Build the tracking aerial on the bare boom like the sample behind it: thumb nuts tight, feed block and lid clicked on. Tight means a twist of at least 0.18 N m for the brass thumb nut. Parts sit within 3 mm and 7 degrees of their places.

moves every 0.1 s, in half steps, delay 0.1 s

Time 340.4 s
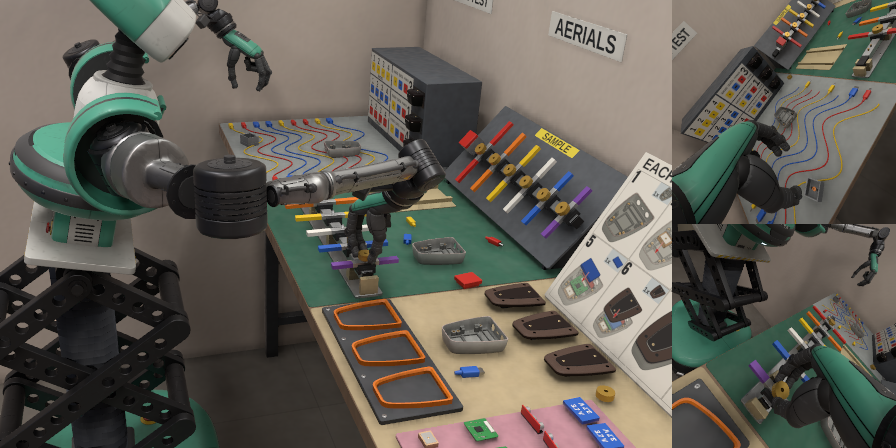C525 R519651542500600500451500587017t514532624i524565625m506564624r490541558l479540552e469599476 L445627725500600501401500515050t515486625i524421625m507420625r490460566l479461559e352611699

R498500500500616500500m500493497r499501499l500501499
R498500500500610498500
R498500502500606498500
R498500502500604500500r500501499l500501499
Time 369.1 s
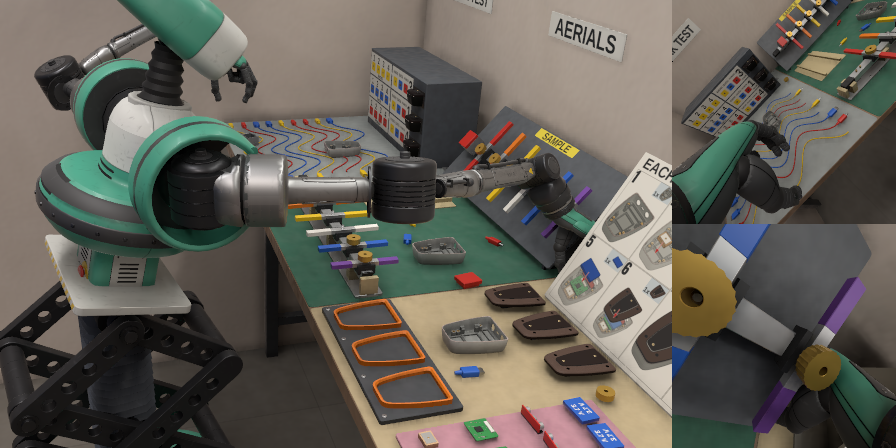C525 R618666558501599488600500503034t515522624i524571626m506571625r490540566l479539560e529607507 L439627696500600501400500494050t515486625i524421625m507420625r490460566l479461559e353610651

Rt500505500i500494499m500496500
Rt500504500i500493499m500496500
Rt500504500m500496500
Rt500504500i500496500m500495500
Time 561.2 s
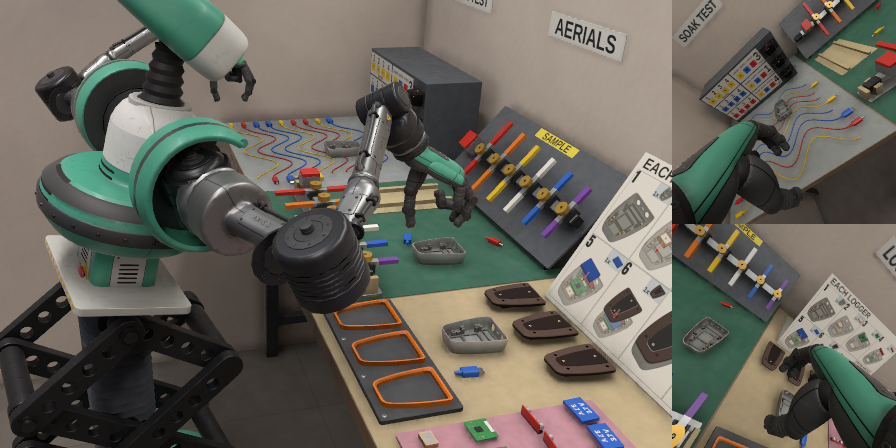C525 R544627527500600500597500524062t515508624i524585625m506586625r490541566l479539560e500603441 L438626697500600500404500473052t515487624i524420625m507419625r490460566l478461560e353616650

done
